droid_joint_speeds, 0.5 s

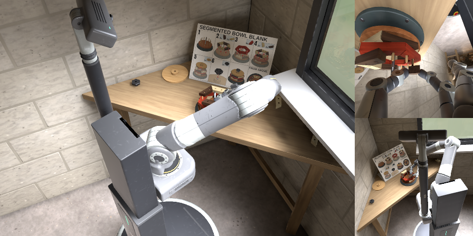R joints 45 48 52 107 -13 83 127, 461 138 120, -45 68 -58, -86 -51 8, 21, tips 0 -24 175, 30 93 176, 0 21 178, -30 93 177. Torso joints 741. Base. Camera -348 -732 1355, 37 55 -75, 79 -61 -6

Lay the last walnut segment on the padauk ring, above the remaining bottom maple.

[-0.03, 0.04, -0.04, -0.01, -0.02, -0.03, -0.02, 0.96, 0.000, 0.000, 0.000, 0.000, 0.000, 0.000, 0.000, 0.000, 0.000, 0.000, 0.000, 0.000, 0.000, 0.000, 0.000, 0.000]
